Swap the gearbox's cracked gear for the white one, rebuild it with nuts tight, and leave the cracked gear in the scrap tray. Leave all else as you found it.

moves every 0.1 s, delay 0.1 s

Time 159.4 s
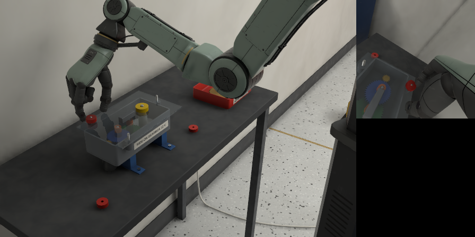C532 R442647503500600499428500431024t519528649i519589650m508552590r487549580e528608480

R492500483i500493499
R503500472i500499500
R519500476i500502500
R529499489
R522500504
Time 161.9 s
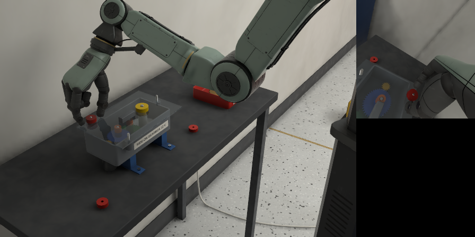C532 R440646495500600500428500431019t520530649i520583650m508552590r487549580e529609476

Rt500504500i500496500
Rt500504500i500496500
Rt500501500i501496500
Rt500499500i501495500
Ri500495500
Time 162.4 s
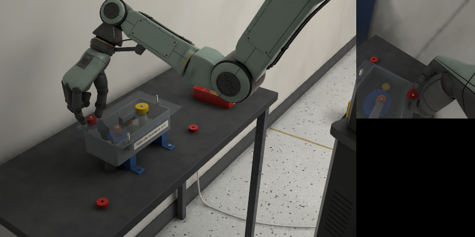C532 R440647495500600500428500431012t520534649i521578650m508552590r487549580e529609476

R500501500500509500500t500501500i499500500
R500501500500526500500t501512497i501491497m500500498r500500498
R501500500500536500500t502522493i503481493m500500496r500500496
R501499499500538500500t504528490i505474490
R500499499501537500500m500500496r500500496
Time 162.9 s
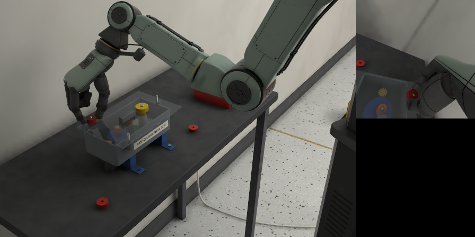C532 R440647495501600499406500465009t518536648i521575650m508553587r487549577e539614468

R500499499501535501500i504474490m500500496r500500497
R500499499500534501500m500500496r500500497
R500499499500533500500t508527491m500500496r500501497
R500499500501533500500
R500499500501533500500i504475490m500500496r500501497
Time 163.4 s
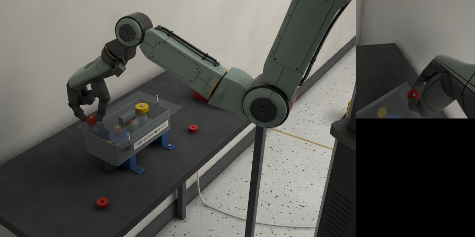C532 R440647495500600499404500529009t516536648i521575650m508553581r487549572e546617460

R501499499501532500500
R501499499501533500500t510527491m500501497r500501497
R501499500500535499500
R501499500500536499500t513527492i504475491m500501498r500501498
R501499500500538499500
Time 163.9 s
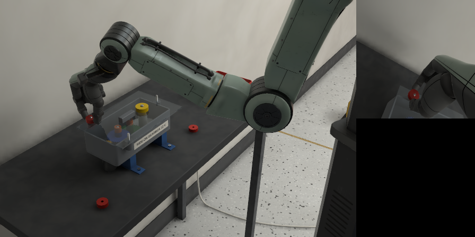C532 R440647495499600499441500580009t512536648i522575650m508554577r487551568e541616457

R501499500500538499500t516527491
R499499498501515500500
R498499498501483499500
R499499499500473499500
R499499499500484500500
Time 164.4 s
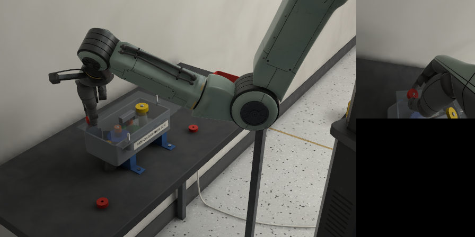C532 R441647496500600500458500591009t520537648i521575650m508554575r487551567e539616457

hold
Rt505525491i504474490
hold
R500500499500500500500
hold
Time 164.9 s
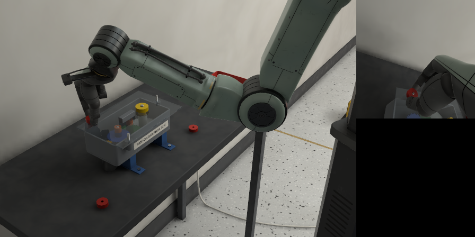C532 R441647496500600501451499587009t522537648i521575650m508554575r487551567e540616457

R499500499
hold
R500500500500500500500
Rt504525492
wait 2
Rt502519494i503480493
Rt501507498i501493498
Rt500499500i500501500
hold
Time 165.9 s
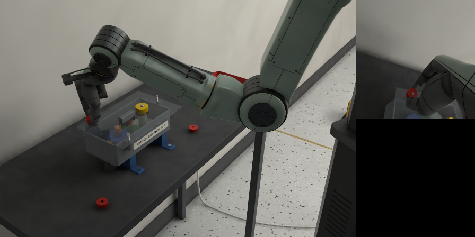C532 R441647496500600501451499587010t522536648i521577650m508554575r487551567e541616457

hold
Rt501500500i500500499
Rt501497500i500502500
Rt500493500i499507500m500498503r500499504
Rt498490500i498510500m500499507r500497507
Ri499508500m500501509r500498509
Rt498496500m500500507r500499507
Rm500500507r500500505
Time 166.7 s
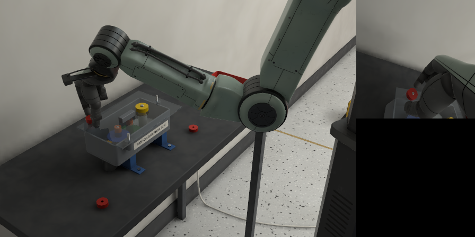C532 R441647496500600501451499587026t521525649i519588650m508553583r487548575e541616457

R500498499m500499504r500500503
R499491499499499500500m500500503
R498483497i500499500
R500481491500497500500m500500501
R503484482500493500500
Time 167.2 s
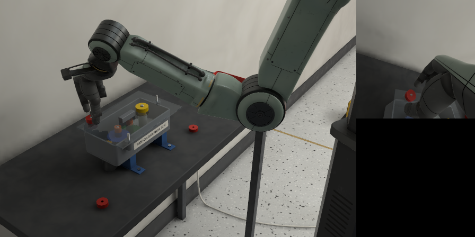C532 R441643495500600500450500587027t520524649i519588650m508552589r487549579e539616457

R507491471500488500500
R510497461500485500500
R511501458500483500500
R511504458499482499500
R510510460499482499500
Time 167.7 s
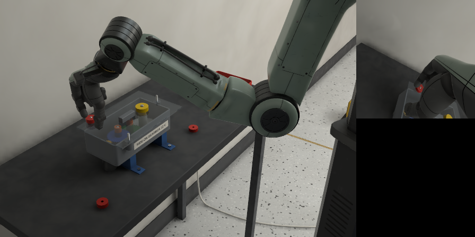C532 R445639476500600501429499570027t520524649i520588650m508552589r487549579e549618453

R509516462499483500500
R508523466499483500500
R507529470499483500500
R507534473499482500500
R506537476499482500500
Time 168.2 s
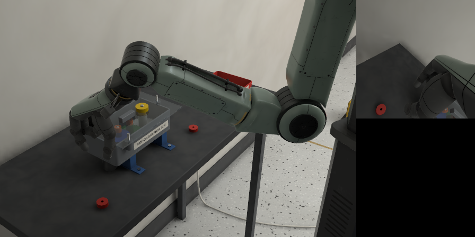C532 R449649458500600501411500546027t520524649i520588650m508552589r487549579e559620451

R505537482499484501500
R504536487499486501500
R503529492499490500500
R501519496499494500500
R500510499
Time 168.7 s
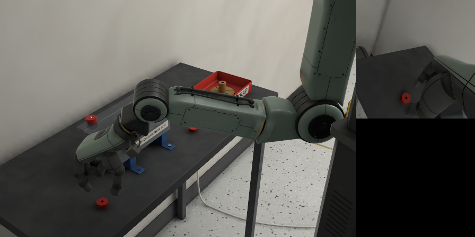C532 R452668448500600500402500518027t520524649i520588650m508552589r487549579e568620452

R500503500
hold
hold
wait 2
R500501501
R500501501500499500500
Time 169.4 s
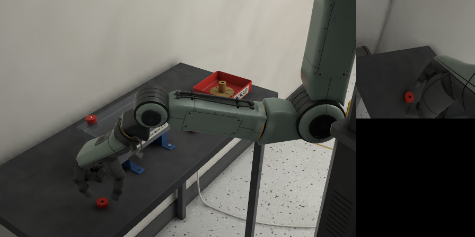C532 R451670448500600500401500517027t520524649i520588650m508552589r487549579e568620452

hold
hold
R499506500t500502500i500498500
R499512500t499505500i500495500
R500512500i500495500
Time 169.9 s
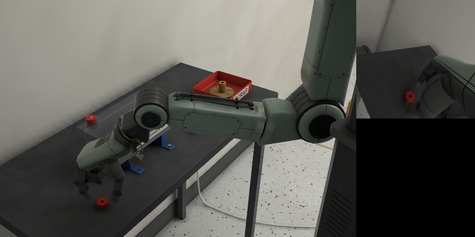C532 R451673448500600500401500516024t520526649i520586650m508552589r487549579e568620452

R500509500t500505500i501494500
R500505500t500504500i501494500
Rt500504500i500494500
Rt500504500i500495500
Rt500504500i500495500
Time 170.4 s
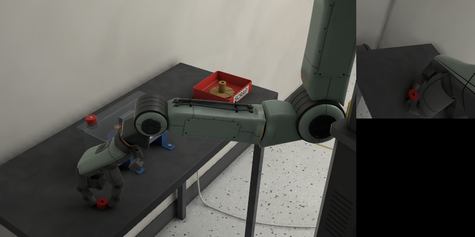C532 R451675448500600500401500516014t519532649i520578650m508552589r487549579e568620452

Rt500505500i501494500
Rt500502499i500497499
Rt501506498i501494498m500500499r500500499
R500499500t501510497i501491497m500500496r500500496
R500491501i502491497
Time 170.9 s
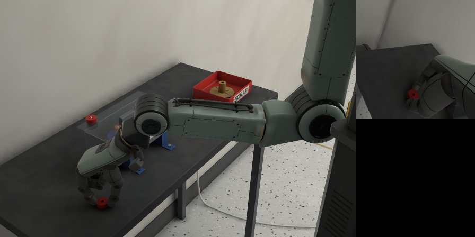C532 R451675448500600500401500516010t519534648i521575650m508552589r487549579e568620452

R500481501t501510498i502490497m500500496r500500496
R502474502500496500500m500500496r500500497
R503470505500490500500m500500496r500500497
R504466509500486500500m500500496r500501497
R505463511500483500500
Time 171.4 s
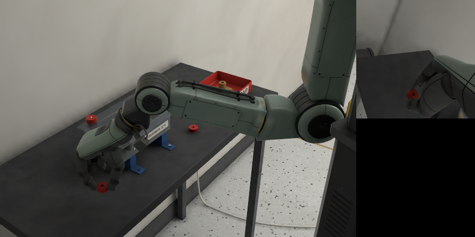C532 R452663450500600500400500506010t520534648i522574650m508552582r487549573e568620452

R506463513500482499500m500500496r500501497
R507464514500482499500
R508468517500482500500m500501497r500501497
R510473520500482499500
R512479524500482499500
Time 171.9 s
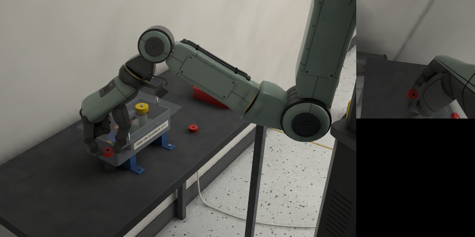C532 R457642459499600500405499469010t520534648i522574650m508553577r487551568e561620454

R514485528500482499500m500501499r500501499
R515490531500482499500
R515495531500484499500
R511498524500488499500
R507499516500492499500
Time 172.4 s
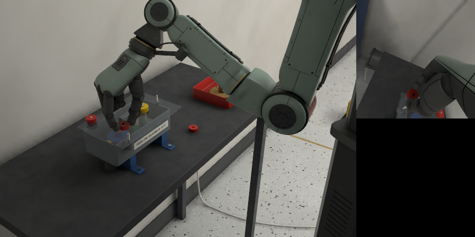C532 R464637473499600500418499443011t520534648i522574650m508554576r487552567e555619458

R504499508
hold
R500500500500500499500
hold
R499501500
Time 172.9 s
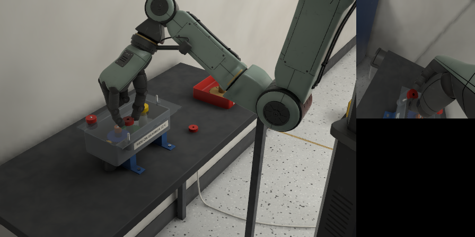C532 R466637476500600500421500439011t520534648i522574650m508554576r487552567e553618461

R499507499t502510498i501491498
R499512499
R500512500
R500510500
R500507500
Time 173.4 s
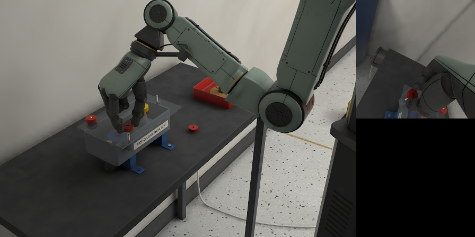C532 R466641476500600500421500439010t520535649i521575650m508554576r487552567e554619460

R500504500
R500503500
R500504500
R500505500
R500505500
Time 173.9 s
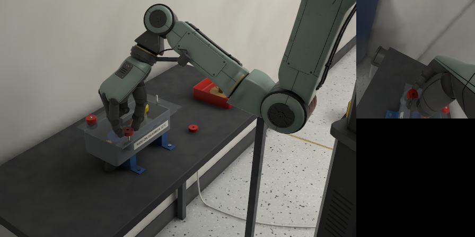C532 R465644476500600500421500439010t520535649i521575650m508554576r487552567e555619459

R500505500
R500504500
R500502500
hold
hold
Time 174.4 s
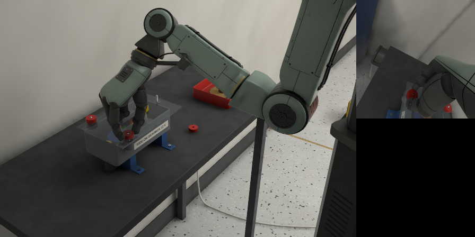C532 R465646476500600500421500439012t520534649i521575650m508554576r487552567e556619459

Rt501508498i501493498
Rt500503499i500497499
Rt500499500i500501500
hold
Rt500499500i500501500
Ri500501500
Rt500497500i499503500
Rt500493500i499507500m500498503r500499504
Rt500494500i499507500m500499505r500499506
Rt500497500m500498509r500499506
Rt500501500m500499509r500499507
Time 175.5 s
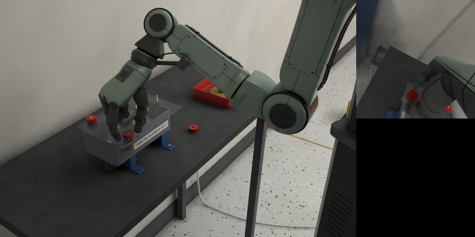C532 R465646476500600500421500439022t520526649i520583650m508553579r487550572e556619459

Rm500500504r500499506
R502500500m499500503r500499505
R510500499m499500503
R517500498r500499501
R510500504m500501502
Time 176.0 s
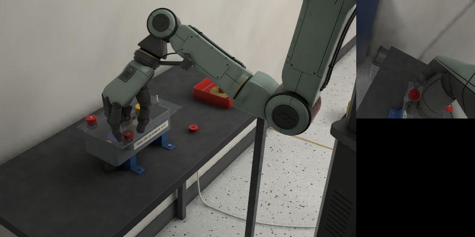C532 R469646476500600500421500439021t520528649i520585650m508552588r487549579e559619457

R498500512
R491501519i499498499
R491501523i499495499
R502501521i499492499
R514499515i500493499
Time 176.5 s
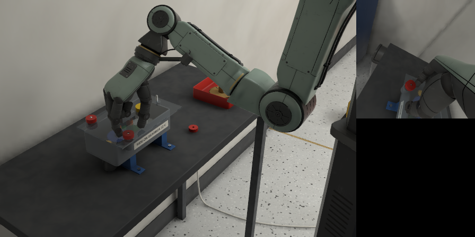C532 R467646483500600500421500439023t520528649i519587650m508552589r487548580e555619460

R519499502i500498500
R518500490
R514501482i500501500
R509501478
R497501479i499506501
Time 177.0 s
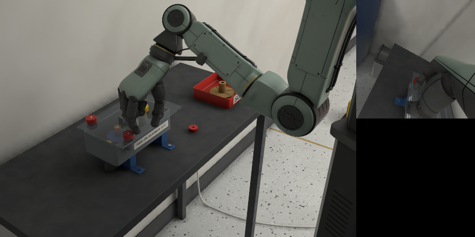C532 R476646480500600500421500439019t520528649i520580649m508552589r487548579e562620456

R486501485i499506501
R481500498
R480500510
R483500519i498503500
R489500524i498497499
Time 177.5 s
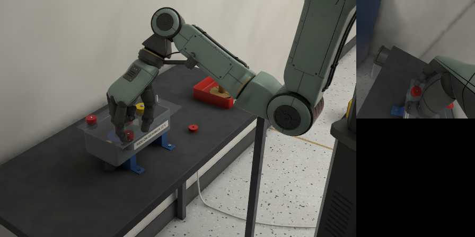C532 R468646479500600500421500438024t520528649i520591651m508553589r487548579e556619459

R503500522i499495499
R514500515i500495499
R519500501i500497500
R518499490
R515500482i500499500
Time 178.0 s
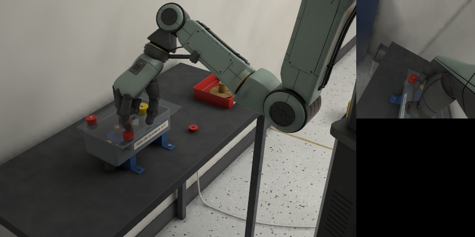C532 R473646486500600500421500439021t520528649i520583650m508552589r487548579e557619460

R510500477
R498501478i499505501
R485501485i499505501
R480501498
R480500511
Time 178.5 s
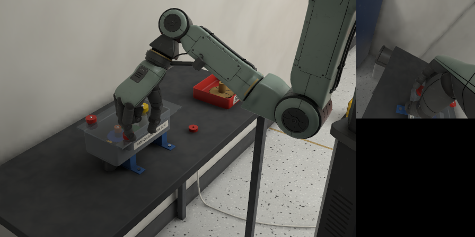C532 R473646476500600500421500438021t520528649i520584650m508553589r487548579e562620456

R484500519i499502500
R490500523i499497499
R503500522i499494499
R514499516i500494499
R519499502
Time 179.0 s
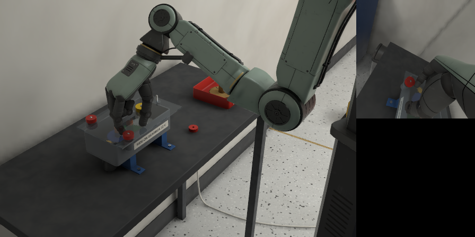C532 R470646486500600499421500439022t520528649i519586650m508552589r487548579e556619461

R518500490
R515501482
R510501477
R497501479i499505501
R485501485
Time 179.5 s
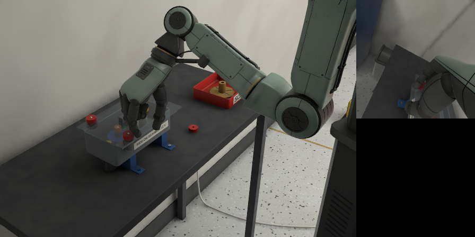C532 R476646479500600500421500439021t520528649i520583649m508552589r487548579e563620455

R480500498
R480500511i499504501
R483500520
R490500524
R503500521i499495499
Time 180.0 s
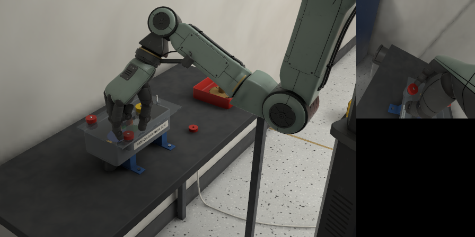C532 R467647482500600500421500438024t520528649i519589651m508552589r487548579e555619460

R514499515i500495499
R519500502
R518500490
R515501482
R510500477
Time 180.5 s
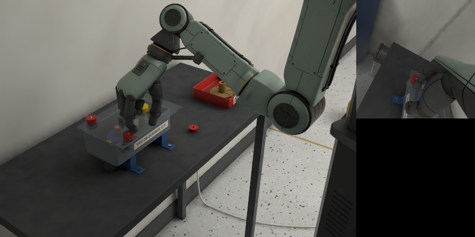C532 R475646484500600500421500439019t520528649i520580649m508552589r487548579e559619458

R498501479i499505501
R485501485i499505501
R480500498
R480500511
R483500519i499502500
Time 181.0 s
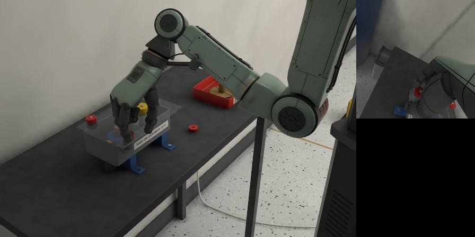C532 R471646476500600500421500438022t520528649i521587651m508553589r487548579e560620456

R488500520i499497499
R494500502i499495499
R497500482i500496499
R499500482i500498500
hold
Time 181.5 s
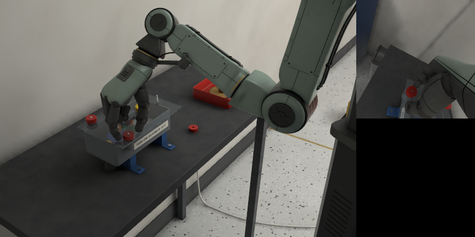C532 R466647477500600500421500439022t520528649i520586650m508552589r487548579e556619459

hold
hold
hold
hold
R500499498
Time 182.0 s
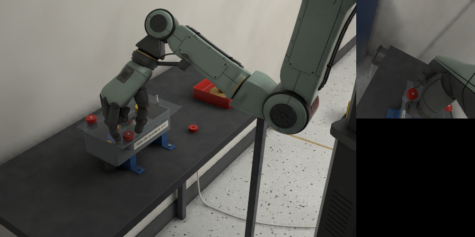C532 R466647477500600500421500439022t520528649i520585650m508552589r487548579e556619459

hold
hold
hold
R514500494
R526500490
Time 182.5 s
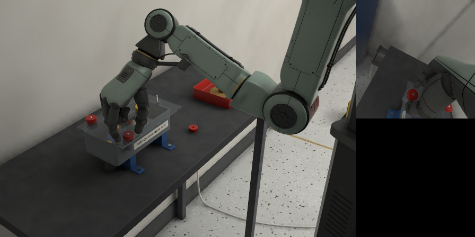C532 R466646476500600500421500439022t520528649i520585650m508552589r487548579e556619458

R521500500
R509500512
R495501510
R485501504
R482500507
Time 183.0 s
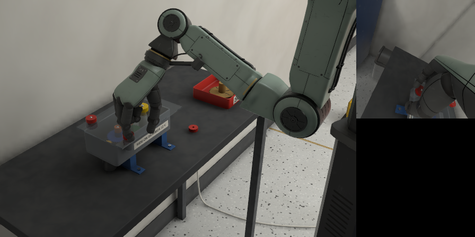C532 R472647476500600499422500438022t520528649i521585650m508552589r487548579e560620457

R485500515
R494500519
R501500519i499494499
R497500511i500492499
R489499500i501491499
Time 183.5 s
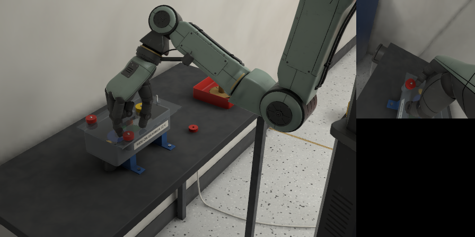C532 R467647484500600499421500439023t520528649i519587650m508552589r487548579e555619461

R491500484i500493499
R500500472i500499500
R516500475i500502500
R527499486
R522500502
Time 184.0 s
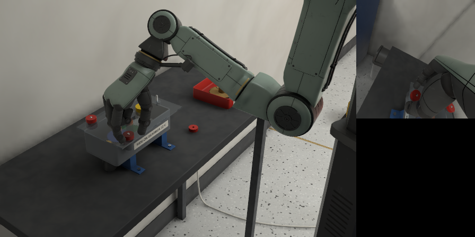C532 R470647474500600500421500439021t520528649i520583650m508552589r487548579e558619457

R509500513
R494501510
R485501503
R483500507i498502501
R485500515
